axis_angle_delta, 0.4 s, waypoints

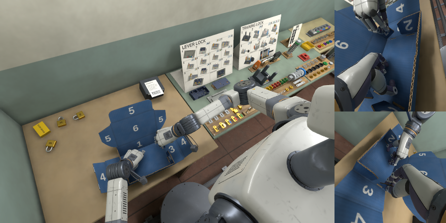R 403 2 61, 20 -14 -97, 31 95 -8, 0, tips 15 38 124, 24 50 125, 4 51 125, -13 51 121, -28 49 109. L 416 156 -1, -2 -1 -100, -37 93 0, 28, tips 15 -17 107, 16 -77 107, 6 -44 74, -10 -40 66, -21 -39 60. Base. Camera 197 306 934, 32 -43 -84, -67 -73 12

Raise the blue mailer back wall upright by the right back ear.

right position: -1.3 0.4 -1.4; rotation: -0.33 -0.94 0.03 9.2; gripper: 0.0; thumb: 0.4 2.6 -1.2; index: -0.4 -1.5 -0.7; middle: 0.1 -0.7 -0.4; ring: 0.0 -0.2 -0.1; little: 0.0 0.0 0.0
left position: -0.1 0.1 -1.4; rotation: -0.20 0.82 -0.54 0.8; gripper: 2.5; thumb: -0.2 -0.3 0.2; index: 0.0 0.2 0.2; middle: 0.0 0.0 0.0; ring: 0.0 0.0 0.0; little: 0.0 0.0 0.0
base: 0.0 0.0 0.0
